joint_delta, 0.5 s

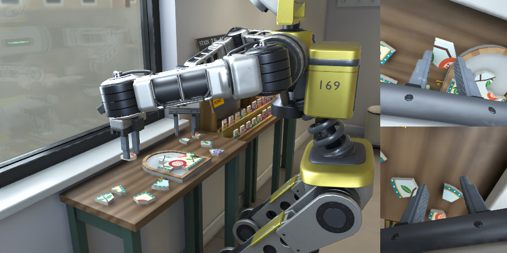R joints 92 39 -110 107 -95 71 -43, 413 -150 58, 0 0 -100, 93 36 0, 48. L joints 80 29 -91 89 81 -84 55, 473 110 72, 0 1 -100, -11 -99 -1, 35. Torso joints 278. Base. Camera -106 953 488, 39 -86 -32, -91 -40 -3

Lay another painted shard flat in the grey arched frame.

R506651469505490483665500 L493354475543484495602495 T497
